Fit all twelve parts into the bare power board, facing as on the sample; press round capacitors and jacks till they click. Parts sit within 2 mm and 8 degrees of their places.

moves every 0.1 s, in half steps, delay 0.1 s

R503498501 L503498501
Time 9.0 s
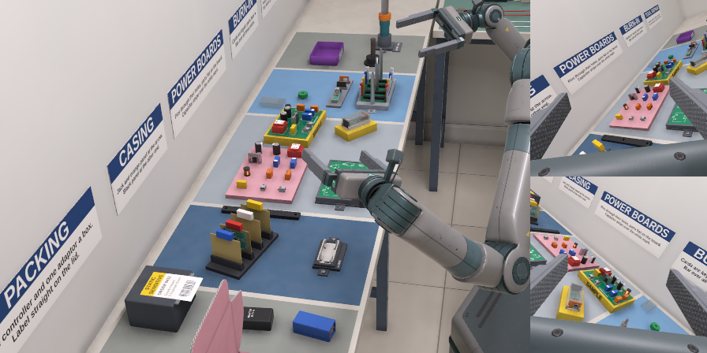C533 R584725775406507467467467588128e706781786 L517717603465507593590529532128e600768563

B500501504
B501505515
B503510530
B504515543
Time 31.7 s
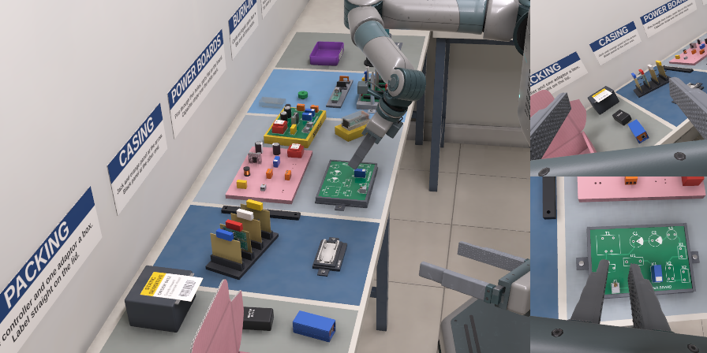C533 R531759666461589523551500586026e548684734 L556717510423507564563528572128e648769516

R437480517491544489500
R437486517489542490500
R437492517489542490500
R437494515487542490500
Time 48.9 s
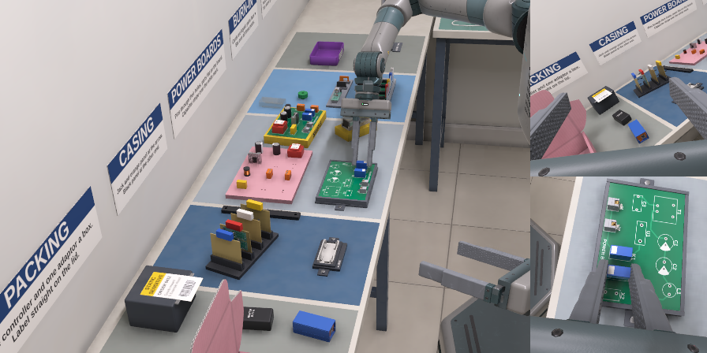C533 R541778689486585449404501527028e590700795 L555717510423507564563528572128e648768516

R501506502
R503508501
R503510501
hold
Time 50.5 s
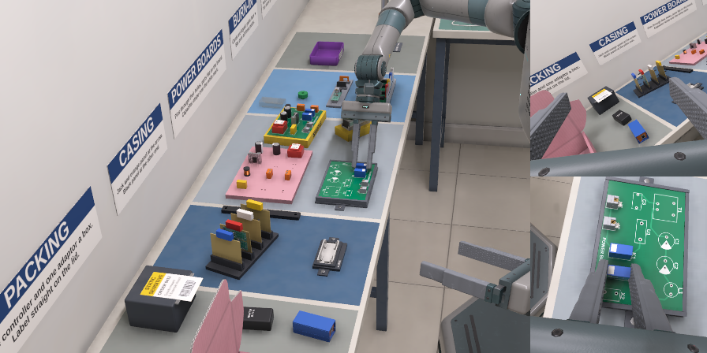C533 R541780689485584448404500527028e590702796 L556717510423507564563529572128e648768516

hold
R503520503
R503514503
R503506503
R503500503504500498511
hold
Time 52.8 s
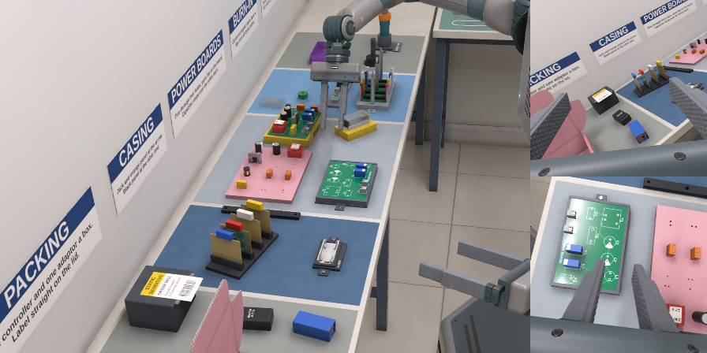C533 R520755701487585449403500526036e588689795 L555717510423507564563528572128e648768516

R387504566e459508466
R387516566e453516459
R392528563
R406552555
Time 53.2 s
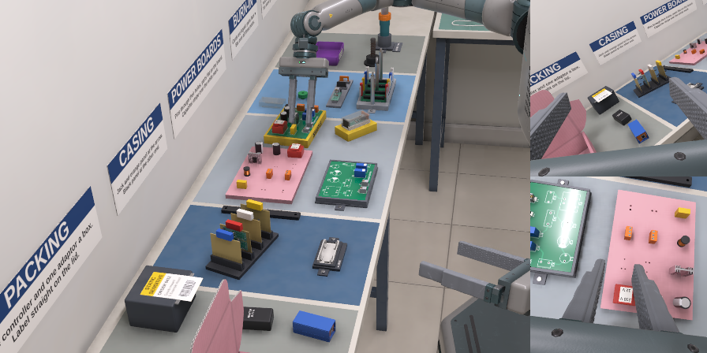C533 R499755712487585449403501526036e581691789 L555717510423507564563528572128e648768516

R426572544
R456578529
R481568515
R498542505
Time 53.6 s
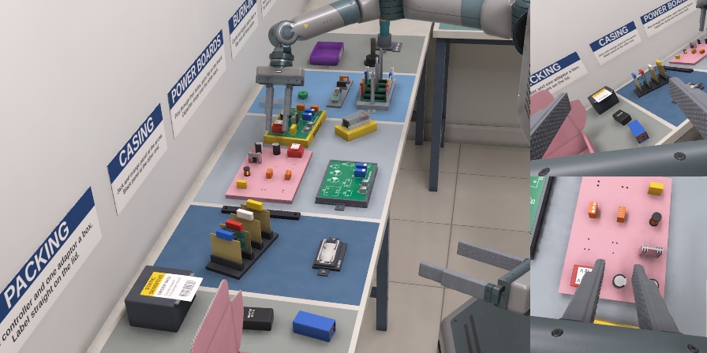C533 R484766721487585448403501526036e574698782 L555717510423507564563528572128e648768516

R503520501
R502504499500500500500
hold
hold
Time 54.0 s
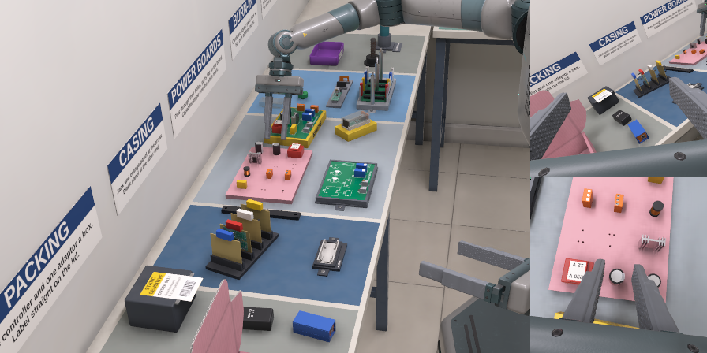C533 R484772721486585449403500526036e573701781 L556717510423507564563529572128e648768516

R503516501
R503532501
R503544501
R503542501
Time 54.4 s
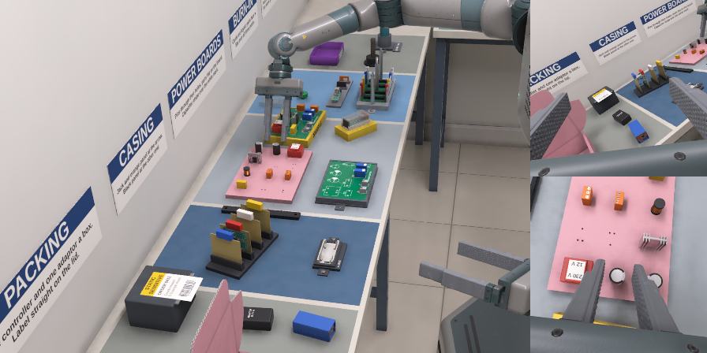C533 R484774721487585449403500526036e573703780 L556717510423507564563528572128e648768516

R503528501
hold
R501500502
R503498501500500500464
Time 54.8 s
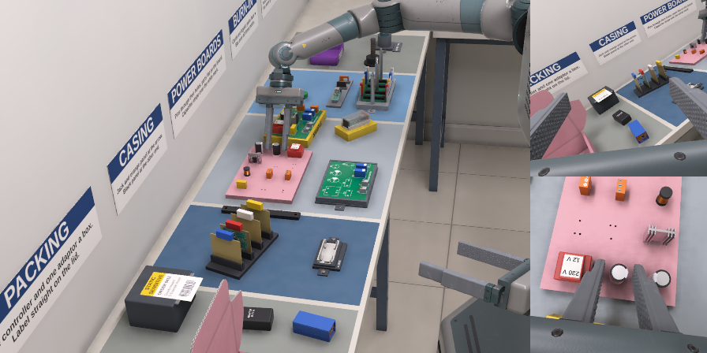C533 R484780721487585449403501526036e573706779 L555717510423507564563528572128e648768516

hold
hold
hold
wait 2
R501478502
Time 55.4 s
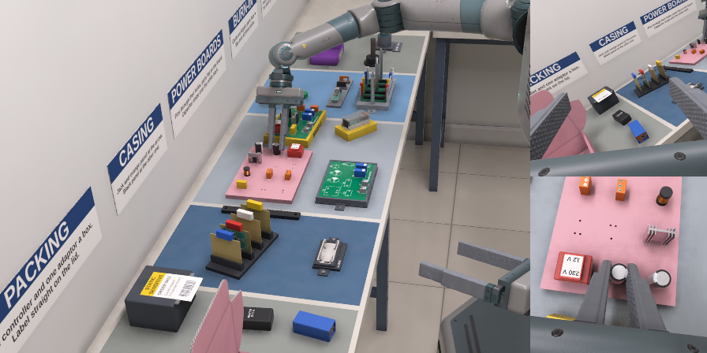C533 R484780721487585449403501526020e573706779 L555717510423507564563528572128e648768516

R501456502501502502500
R504426498501508502500
R508410494500516500500e518446525
R513416485500528500500e519442527
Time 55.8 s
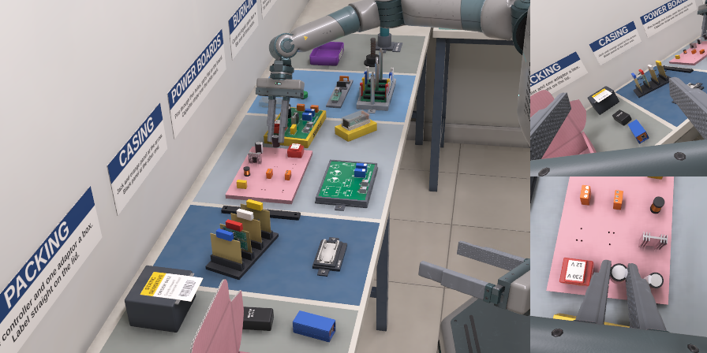C533 R484772721485585450404500529020e574702781 L555717510423507564563528572128e648768516

R520432476499536498500
R528454465497542499500
R535468460498544501500
R538476457498544501500
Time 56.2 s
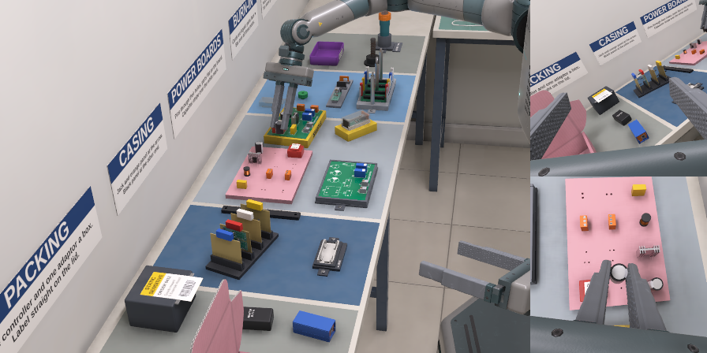C533 R487760716474585454413500550020e578692787 L556717510423507564563528572128e648768517

R539480454498544501500
R539486454497544499500
R541490455497544499500
R541492455499544498500
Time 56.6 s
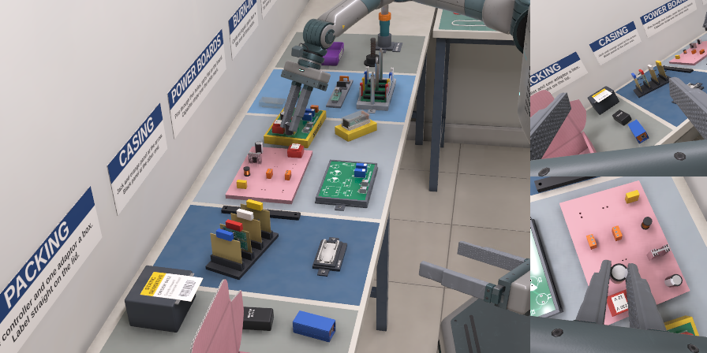C533 R494757708462585463430500571020e582686790 L556717510423507564563528572128e648768517

R541496455499544498500e479478479
R541496455499546498500e472486471
R542498457500546500500
R542498457500546500500
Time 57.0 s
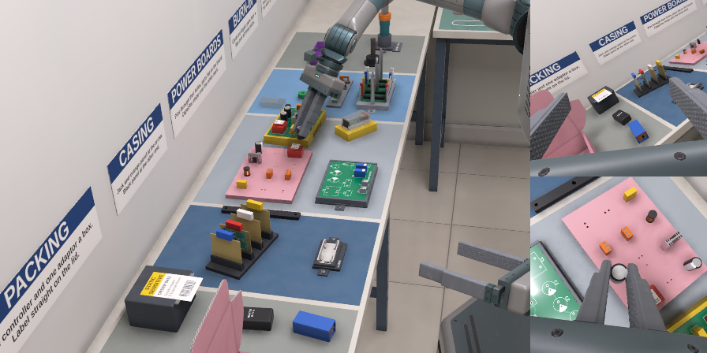C533 R501757700454585474452500588020e579683787 L555718510423507564563528572128e648768516

R542500457500546500500
R542504457500546500500
R544506456500546500500
R545510458500544500500e445510430
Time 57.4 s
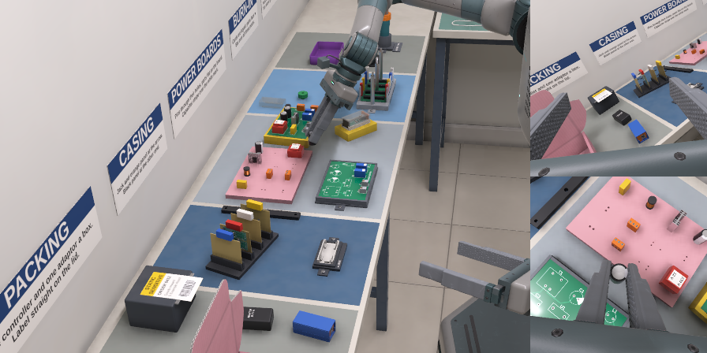C533 R509757692448585489479500598020e572684779 L555717510423507564563528572128e648768516

R543514459498544501500e445510426
R542520462500546500500
R541530464500544500500
R537550470500540500500
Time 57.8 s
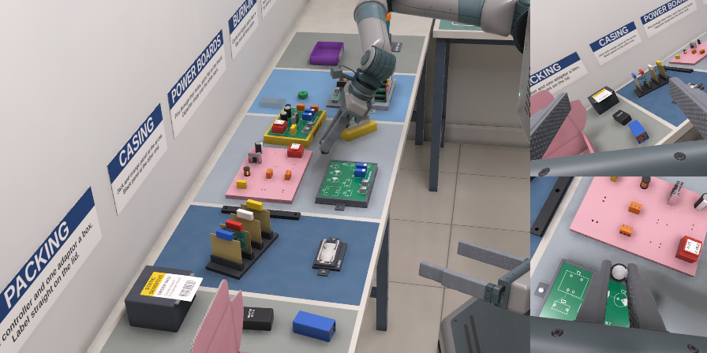C533 R516761684447585503507500600020e562686767 L556717510423507564563528572128e648768516

R529566476500534500500
R518570487500522500500e478554451
R509560496e490544474
R504538500e498526490
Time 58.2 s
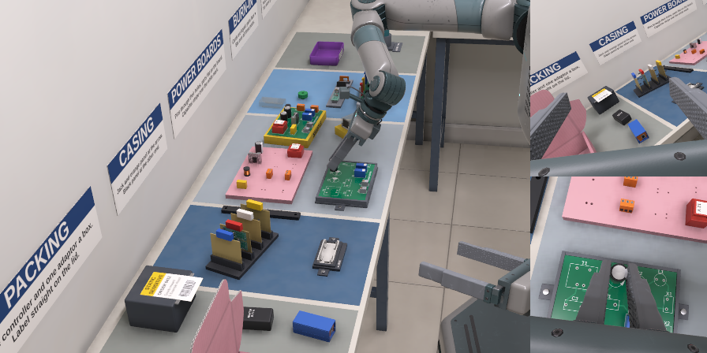C533 R520772680449585513525500597020e555695754 L555718510423507564563528572128e648768516

Re500510500
hold
hold
hold
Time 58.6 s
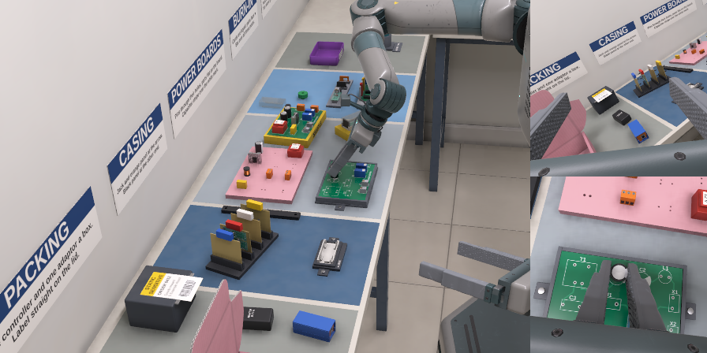C533 R521776680449585513526500597020e555698753 L556718510423507564563528572128e648769516

R501502502500502500500
R501506502
R501510502
R503508501
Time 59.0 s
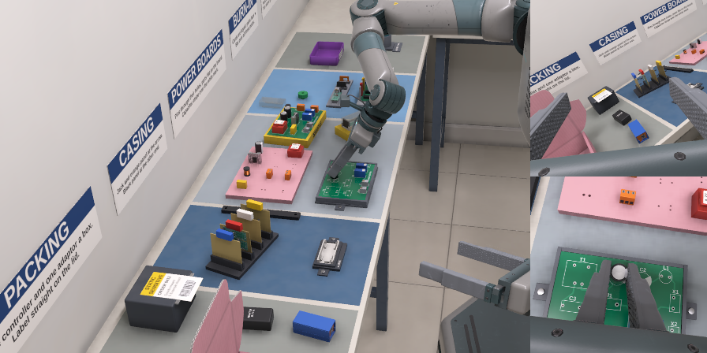C533 R520776680449585514526500596020e555698753 L555717510423507564563528572128e648769516

R503508501
R503508501
R503508501
R501508502
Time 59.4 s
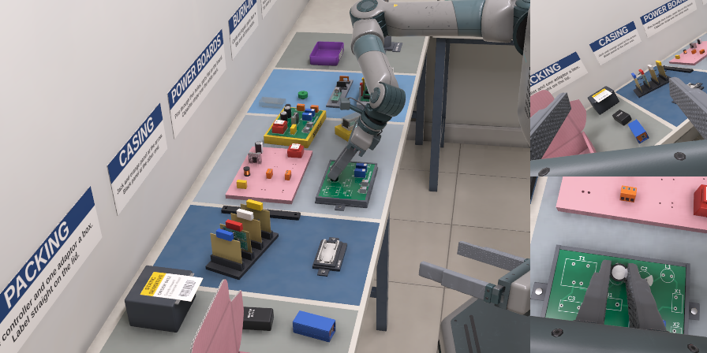C533 R521778680449585514526500596020e555700753 L555717510423507564563528572128e648769516

hold
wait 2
R501508502
R501514502
R503518501
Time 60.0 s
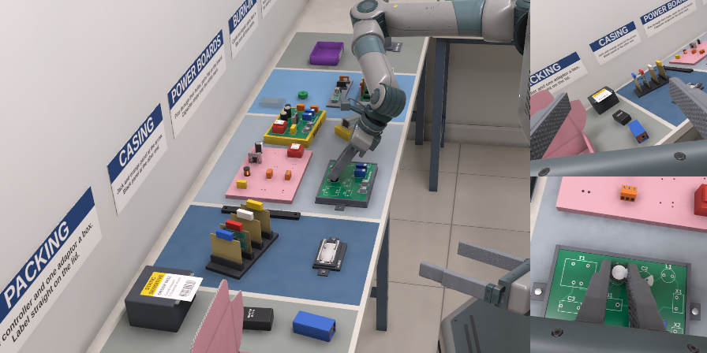C533 R521778680449585514526500596020e555700753 L556717510423507564563528572128e648769516

R503522501
R503526501
R503528501
R503530501
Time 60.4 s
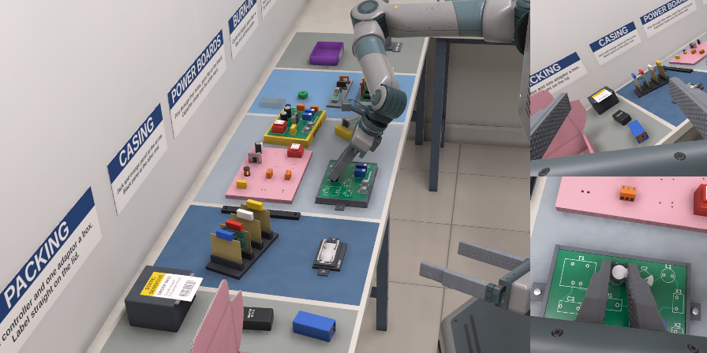C533 R521779680448584514527500596020e555701752 L556717510423507564563529572128e648769516

hold
hold
R503522501
R503514501
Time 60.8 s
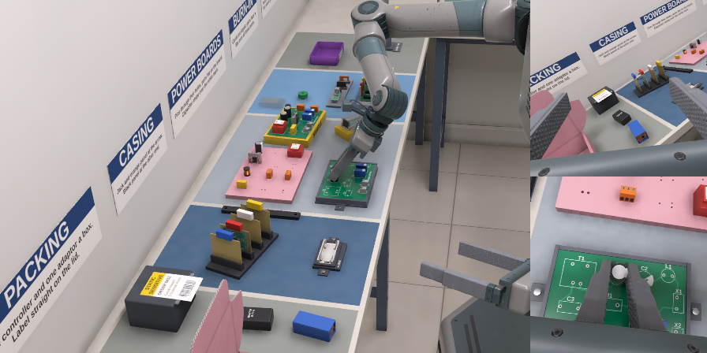C533 R521779680447583515527500596020e555701752 L556717510423507564563529572128e648769516

R503506501
R503500501498500496512
hold
hold
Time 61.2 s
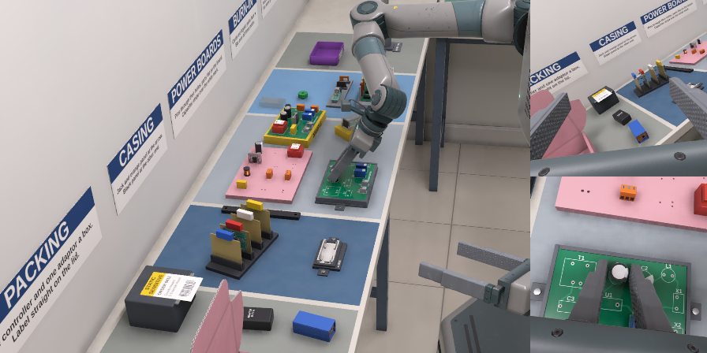C533 R520779680448584514527500596032e555701752 L555718510423507564563528572128e648769516

R503496501
hold
hold
hold
R501480502e498480501
